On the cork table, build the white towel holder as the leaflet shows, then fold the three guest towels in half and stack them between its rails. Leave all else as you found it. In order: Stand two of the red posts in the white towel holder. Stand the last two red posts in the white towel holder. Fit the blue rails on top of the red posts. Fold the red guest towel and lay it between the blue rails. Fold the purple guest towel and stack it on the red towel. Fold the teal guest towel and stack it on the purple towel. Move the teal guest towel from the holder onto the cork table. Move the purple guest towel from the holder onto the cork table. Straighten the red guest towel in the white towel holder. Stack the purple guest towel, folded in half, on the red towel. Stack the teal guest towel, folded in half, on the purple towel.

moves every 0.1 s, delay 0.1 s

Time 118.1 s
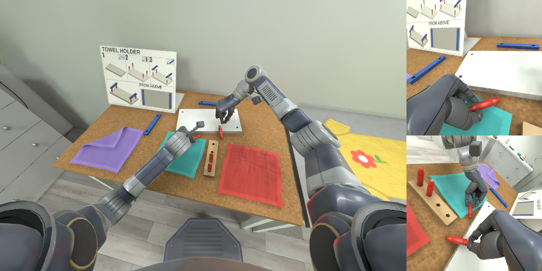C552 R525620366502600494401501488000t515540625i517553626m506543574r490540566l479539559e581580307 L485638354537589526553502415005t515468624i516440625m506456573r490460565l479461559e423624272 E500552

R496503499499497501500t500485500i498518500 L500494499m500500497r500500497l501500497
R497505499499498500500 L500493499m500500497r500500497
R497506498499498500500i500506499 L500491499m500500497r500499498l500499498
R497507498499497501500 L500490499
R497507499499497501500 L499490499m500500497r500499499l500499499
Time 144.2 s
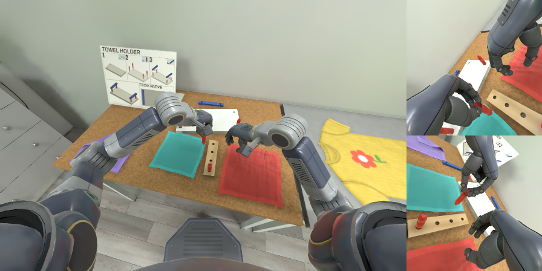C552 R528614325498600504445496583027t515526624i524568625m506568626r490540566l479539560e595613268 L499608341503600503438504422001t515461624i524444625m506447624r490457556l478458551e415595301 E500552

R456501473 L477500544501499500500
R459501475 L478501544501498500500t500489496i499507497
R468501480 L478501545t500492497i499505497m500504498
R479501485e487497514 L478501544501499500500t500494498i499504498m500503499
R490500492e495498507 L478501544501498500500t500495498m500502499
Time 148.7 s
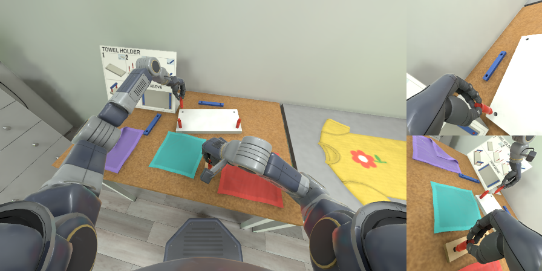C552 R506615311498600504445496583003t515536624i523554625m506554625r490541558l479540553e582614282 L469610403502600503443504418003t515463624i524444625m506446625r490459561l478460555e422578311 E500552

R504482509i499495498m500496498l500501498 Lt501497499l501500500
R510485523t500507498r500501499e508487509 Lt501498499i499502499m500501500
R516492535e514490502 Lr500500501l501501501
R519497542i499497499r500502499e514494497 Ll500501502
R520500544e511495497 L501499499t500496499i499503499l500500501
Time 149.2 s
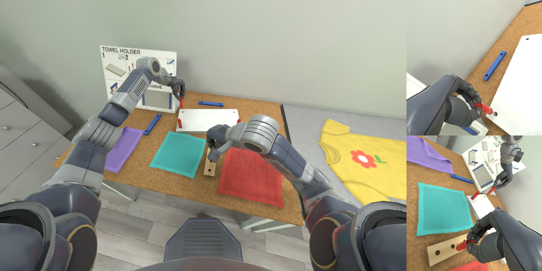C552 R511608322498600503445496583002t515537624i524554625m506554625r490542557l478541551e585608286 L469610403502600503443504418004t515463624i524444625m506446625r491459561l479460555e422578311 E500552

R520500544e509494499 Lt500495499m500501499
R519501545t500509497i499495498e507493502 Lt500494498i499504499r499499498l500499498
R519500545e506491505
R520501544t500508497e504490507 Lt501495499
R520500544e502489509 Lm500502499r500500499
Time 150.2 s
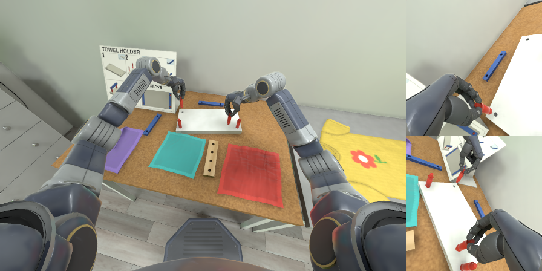C552 R533609373498600503445496583002t514537623i524553625m506554625r490543556l478541551e589597293 L469610403502600503443504418003t515463624i524444625m506446625r490459560l478459554e422578311 E500552

R519501544t500511496e490481518 Lt500498499i499502499l501501501
R519500543t500510497i498495499e487480519 Lr500500502
R518500541e485478519 Lt500498500m500500499r500500502l500501502
R514500534e485479517 Lt500496499
R510500524t500508498i499496498m500496498 Lt501495499i500503500m500501500
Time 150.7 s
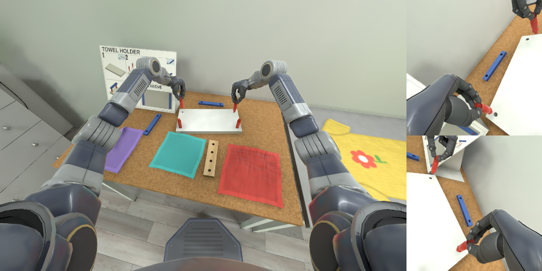C552 R544610396498600503445496583002t514537624i523553626m506554625r490543556l478541551e584586303 L469610403502600503443504418004t515464625i524444625m506446625r490459562l479460556e422578311 E500552

R506499514t500506498i500497498 Lr500500499l501500499
Rt500505499i500498499m500497499 Li499504499
Rt500504499i500499499m500498499r500499501l500500501 Lm500502499
Rr500499502l500500502 Lt500497499i499503499m500501499
Lt500498499
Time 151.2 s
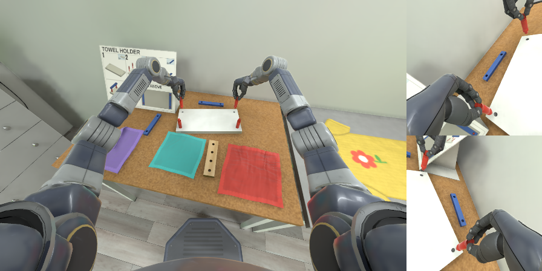C552 R546610402498600504445496583003t514536624i524553625m507555625r490542557l478541551e581581307 L469610403502600503443504418003t515463625i524444626m506446625r490459561l479461555e422578311 E500552

R500503499 L499503499i500502499r500500501l500500501
R500510499501501500500t500506498i499497499m499496498 L499509499500500499500t500498499r500500502
R500514499t501507498 L499513498500500498500t500498500m500500501l500500502
R500514499501500501500m499495498r500501499l501500499 L499514498t500496499
R500512498t501508497i499496499m500495498r500501498 L500512498t501495499m500501500l500499500
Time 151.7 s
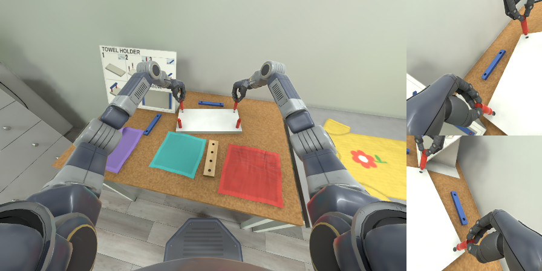C552 R546615402498600505446495584002t515537624i524554625m506555625r490542558l478541553e581583306 L469615403504600503443505418004t515464625i524444625m506446626r490459563l479461557e422580310 E500552

R501511498 L500511499i499503499m500502499r500500499l500500499
R500510499 L500510499t501497499
R500510499t500508498l500501499 L500511498
R500514498i499495498 L500515498i499502500m500499501
R500516499t500510497i498495498m500495498 L500519499
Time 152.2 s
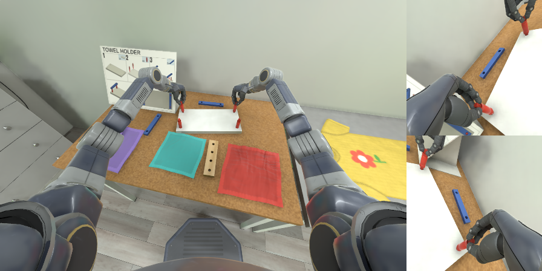C552 R546620403497600506445493584002t515537624i524553625m506554624r490543556l478542551e580587306 L469618404505600505443507418002t515464624i524445625m506449623r490459562l478460556e422583311 E500552

R500518500m500496499 L500523498498500500500t500493498i499503499m500500501
R500520500t500510497i499497499 L499527498r500500499l501499499
R500519500m500497500 L499529498t501492498m500500501r500499498l501499498
Rt501510497i499496499m500496499 L500529498t501489497i499504499m500501501r500500497
Lt501486496i499506498m500503500r500500497l500500498
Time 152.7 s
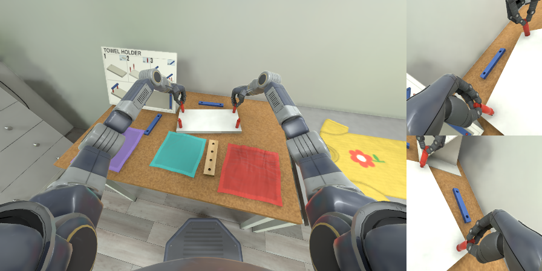C551 R546622405497600508446492583002t515536624i524553625m506553623r490543556l478542551e579588307 L469619406506600507443509418002t515463624i523445625m506449622r490459561l479460555e423584312 E500552

R500518500 Lt502485495r500499497l500500498
R500504504499500500500 L500504504500500500500i499507497m500503500l500500498
Lr499499498l500499498
Lr499499498
R501504498
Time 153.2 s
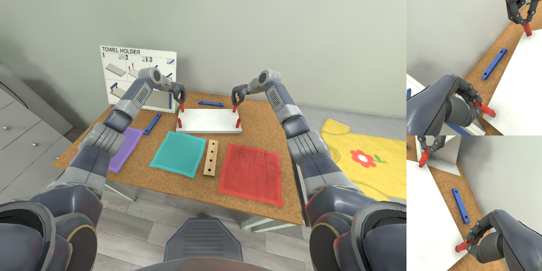C552 R546621404497600507445492583002t515536624i524553625m506553624r490543556l478542551e579587305 L469618406506600507443509418000t515460623i525444625m506450623r490458557l478459552e423583310 E500552

R501505498500500500500 Lt502489497i497509497
R500505497t500507498i499497499m500497499 L500503498499500500500t502492498i498507498m500502500
R500506494t500506498 L500499498t501494498i498506498m500501500
R500508493t500505499i499498499l500499501 L501496499t501496499i498505498
R501512494m500498500r500499501 L501492499t501497499m500499500r500500501l500500501
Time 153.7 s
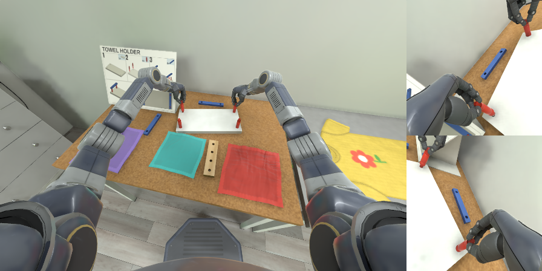C552 R546621403497600508446491583002t515536624i524553625m506553624r490543556l478542551e580589304 L469618405506600506443508418000t515461624i525443626m506450623r490457556l478459551e423583310 E500552

R500515496l500499502 L501492499t501498500i499504499r500501502l501501502
R500519497t500506498 Lt501499500m500498501r500501503l501501503
R500521498 L500500500i499504499r500501504l501501503
R501521497t500507498i500497499m500498500l501500500 Lt500499500l500501503
R501521497t501511497i499496498m500497500r499501499l501500499 Lt500499500i499503499m501498501r500501503
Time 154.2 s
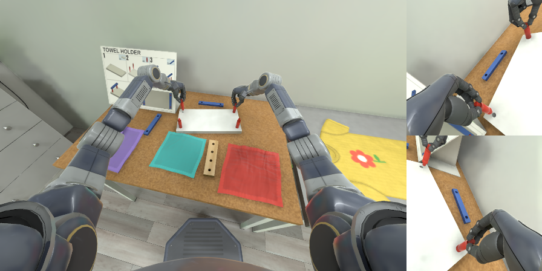C551 R546622404496599510446489583002t515536624i523553625m506553623r490542557l478541553e580590305 L469616405506600506443509418001t515462624i524442626m506450623r490459560l479460555e423582311 E500552

Rt501515495i499494497m499495499l500501499 Lt500500499l500500502
R501517497t501516495i498494498m499494499 Lr500501502
R501511498t502517494i498493498 Lt500499500m500497502r500500502l501500502
R501508499t502519493i498492497m500493498l500500499
Rt502518494 Lt500496500i499504499m500499501l501500500
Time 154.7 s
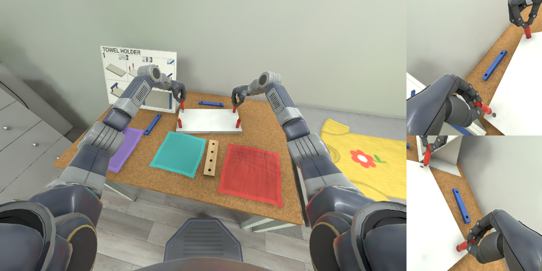C552 R546622403497600509445491583001t515536624i523552625m505552623r489543556l478542552e580589305 L469616405506600506443508418002t515462624i524442626m506449624r490460564l479460558e423582311 E500552

Rt502516494i499494497m500494498 Lt500497499r500500499
Rt501514495i499495498m500495499 Lt500498500m500499501l500500499
Rt501512496i499496498m500496499 Lt500499500m500498501
Rt501511497i499496499r500500499 Li499503499
Lr500500501
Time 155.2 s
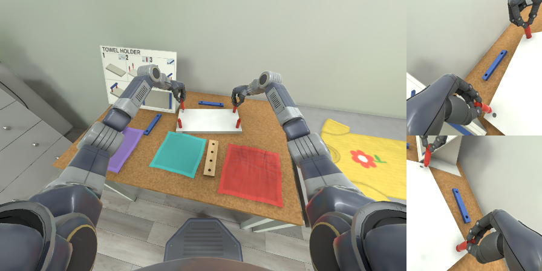C552 R546622403496600508445491583001t515536624i524552625m506552623r489543556l478542551e580589304 L469616405506600506443508418001t515462625i524442626m506449624r490459563l479460557e423582311 E500552

Rt500510497i499497499m500497500 L501501500t500500499l500500501
Rt500509497
Rt500508498i499498499m500498500
Rt500507498 Lr500500501
Rr500500501l501500501
Rt500505498i499498499m500499500
R500507498t500502500i500499500r501500500l500500501 L500500498498500501500
R500505498t500499500i500501500m500501500r500500499l500500499 L499501496497500502500
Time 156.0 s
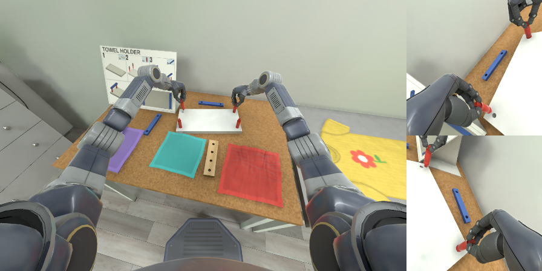C552 R546622403496600508445491583002t515536624i524553625m506552623r490543556l478542551e580589304 L469616405506600506443508418002t515462624i524442626m506449624r490460565l478460558e423582311 E500552

Rt500498500i500502500m500502500 L500501496496500502500
R500503497t500496500i500504500m500504500 L499501496496500502500l501500501
R500498497t500495500i500505500m500505501
R500491498t500487500i501514500m500516502r500500503l501498502 L500499498
R500481499t500483500i499522499m500524501r500499503l501498505
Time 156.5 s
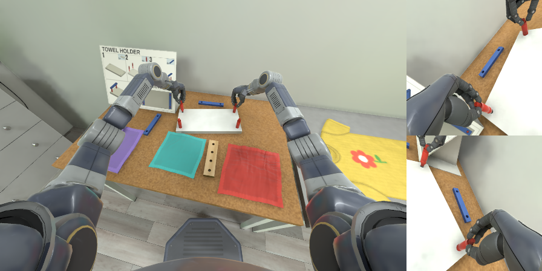C552 R546621402497600507446492583009t515532624i524557625m506556623r490543556l478542550e580589304 L468617403503600500443502418002t515462624i524442626m506449624r490459565l479461559e424580311 E500552

R500476498t500487500i500518500m500518501r500498507l501499504
R499479498r500499504l501499506
R499485499i500502501m500501501
R499492499r500500502l500499504
Rr500500502
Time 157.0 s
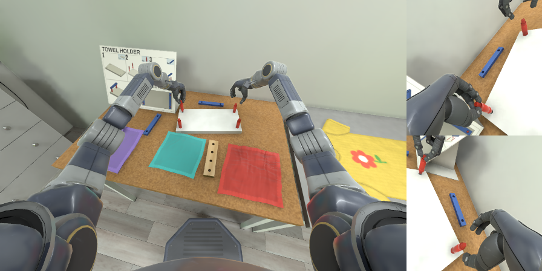C552 R546612402497600507445492583047t515516624i524578625m506578625r490541562l479539558e581585305 L468617403503600500443502418002t515462624i524442626m506449624r490459565l479460559e424580311 E500552

Rr500500502l500500501
Rr500500502
hold
hold
Rr500499501 L499499498
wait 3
L500501498
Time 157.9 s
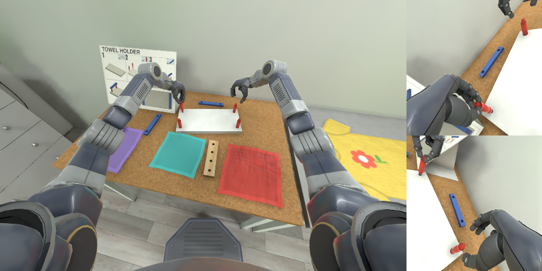C552 R546611402497600507445492583047t515516624i524577626m506577625r490540566l478539559e581585305 L468617403503600500443502418002t515462624i524442626m506449624r490459565l479460559e423580311 E500552

L500503498501500501500
L500505498
L500505498
L500508498
L499511497
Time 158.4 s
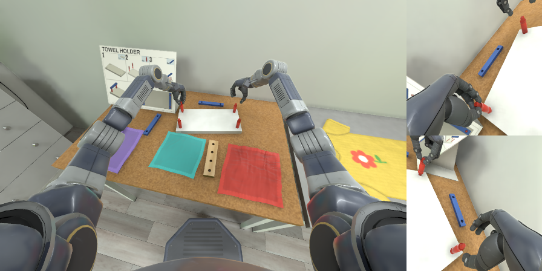C552 R546611402497600507445492583047t515516624i524577626m506577625r490540566l478539559e581585305 L468618402502600501443502418002t515463624i524443626m506450624r490459565l479460559e423582310 E500552

R500499499 L499514497m501497502
L499517497t500498500
L499520497t501496499r500500499l500500499
L499521497i500502499r500500498l500500498
L498519497m500495503
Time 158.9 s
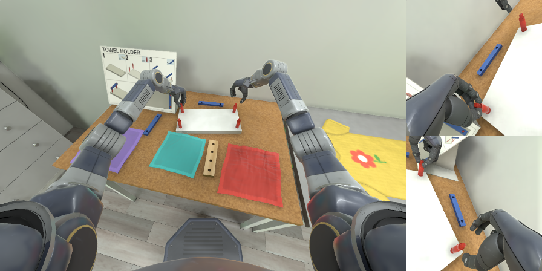C552 R546611402497600507445492583047t515516624i524577626m506577625r490540566l478539559e580585306 L469622403502600503443504418001t515464624i524444626m506452622r490459564l479460558e423584310 E500552

Lt500497499
Lt501494499m500496503
Lt501491498i499504499m500497503r500499498l500500498
hold
L498516497r500500497l500499498
L498510498r500499497l501499498
L498503499t501493498i499503499e500495502
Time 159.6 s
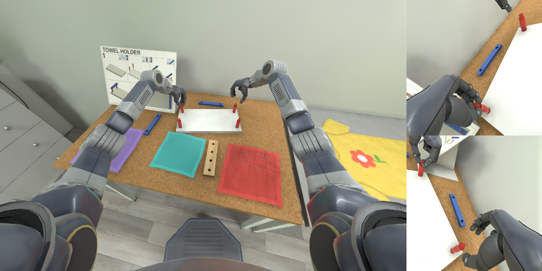C551 R546611403497600507445492583047t515516624i524577626m506577625r490540566l478539559e580585307 L469622403502600503443504418000t514464624i524444625m505452621r490459561l478460555e423584311 E500552

L498502500t501494498m501497502l500500499
Lt501496499i499502499m501496502r500500501
Ll500500501
Lt500498499r500501502l501501502
L500503498t500498500i499503500m500497502r500501502l501501503
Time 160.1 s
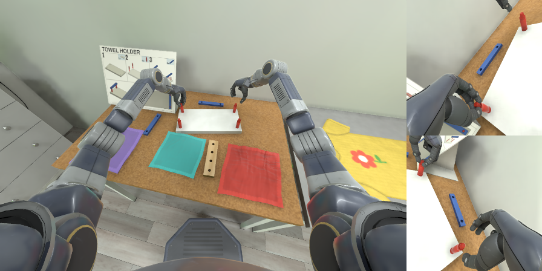C552 R546611402497600507445492583047t515516624i524577626m506577625r490540566l478539559e581585306 L468621403502600501443502418001t515463624i524443625m506451623r490458560l478460554e423583310 E500552

L500505499r500501502
L500507500t500496499i499504499m500498501
L499506500m500498502
L499505500t500497499i500502499m500497502
L499504499t500498499
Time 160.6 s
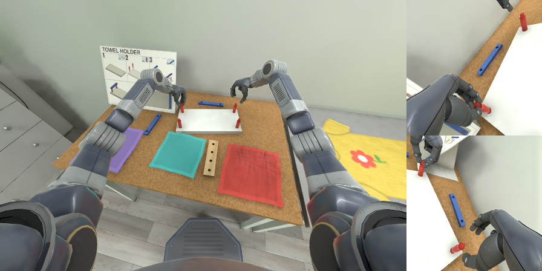C552 R546611402497600507445492583047t515516624i524577626m506577625r490540566l478539559e581585306 L468622403502600502443503418001t515463624i524444626m506451623r490459562l479461557e424583311 E500552

Lr500500501
Ll500500501
hold
Lm500498502
L499502498t500499500i500501500m500499500
L499498498t500501500i500499500l500500499
L499490499t500502500i500498500m500498500
